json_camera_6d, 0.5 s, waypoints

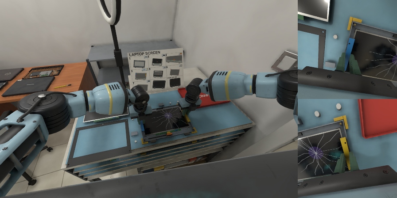R 225 89 688, 0 70 71, 97 -16 16, 14. L -43 131 645, -1 70 71, 97 -15 16, 14. Base. Head -8 45. Camera 588, 0 -71 -71
{"right": {"position": [0.225, 0.089, 0.688], "rotation": [-0.222, -0.692, 0.687, 0.975, -0.156, 0.158], "gripper": 0.014}, "left": {"position": [-0.043, 0.131, 0.645], "rotation": [-0.224, -0.694, 0.685, 0.975, -0.153, 0.163], "gripper": 0.014}, "base": [0.000, 0.000, 0.000], "head": [-0.140, 0.784]}

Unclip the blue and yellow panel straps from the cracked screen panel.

{"right": {"position": [0.225, 0.094, 0.693], "rotation": [-0.222, -0.691, 0.688, 0.975, -0.156, 0.158], "gripper": 0.000}, "left": {"position": [-0.043, 0.131, 0.646], "rotation": [-0.223, -0.693, 0.686, 0.975, -0.153, 0.163], "gripper": 0.000}, "base": [0.000, 0.000, 0.000], "head": [-0.143, 0.785]}
